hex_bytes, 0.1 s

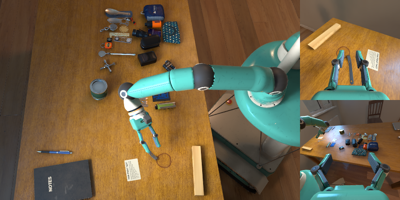R 417 955 1104, -87 31 -38, -36 14 92, 96. L 78 1159 427, 43 51 -74, -87 1 -50, 34. Camera 1239, 5 88 48, 100 -6 0

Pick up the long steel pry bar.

8008008008008008000007B180F86E8378257E5A5C
